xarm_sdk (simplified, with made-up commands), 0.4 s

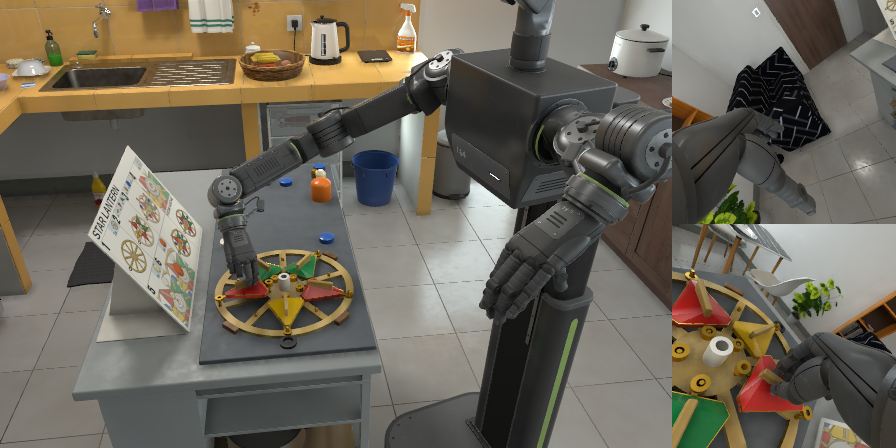R 558 -183 70, 0 6 -100, -3 100 6, 4, tips 12 30 105, 20 46 105, 5 47 105, -9 36 47, -18 35 42. L 358 431 426, 0 0 -100, -100 0 0, 81, tips 13 10 103, 18 -89 104, 3 -90 105, -11 -90 102, -24 -88 86. Base. Camera 740 825 830, -31 -80 -52, -93 36 0
right.set_servo_cartesian([557.8, -183.3, 69.9, 176.3, 0.0, -178.0])
right.set_gripper_position(39)
right.move_thumb(12.3, 30.4, 104.9)
right.move_index(19.7, 46.0, 105.2)
right.move_middle(4.6, 47.4, 104.7)
right.move_ring(-8.8, 35.7, 46.8)
right.move_little(-18.2, 34.8, 42.4)
left.set_servo_cartesian([358.0, 431.4, 426.1, 179.9, 0.0, -90.0])
left.set_gripper_position(850)
left.move_thumb(12.7, 10.4, 103.3)
left.move_index(17.7, -89.1, 104.2)
left.move_middle(3.3, -89.5, 105.2)
left.move_ring(-10.5, -90.1, 102.1)
left.move_little(-23.6, -87.9, 85.7)
base.move(0.0, 0.0, 0.0)

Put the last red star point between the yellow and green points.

right.set_servo_cartesian([558.1, -183.1, 59.6, 176.3, -0.1, -177.5])
right.set_gripper_position(0)
right.move_thumb(14.1, 41.7, 101.4)
right.move_index(18.1, 38.7, 102.3)
right.move_middle(5.0, 42.2, 101.9)
right.move_ring(-9.0, 35.9, 46.6)
right.move_little(-17.9, 34.7, 42.4)
left.set_servo_cartesian([357.9, 431.3, 426.2, 179.9, 0.0, -90.0])
left.move_thumb(12.6, 10.3, 103.3)
base.move(0.1, 0.2, 0.0)
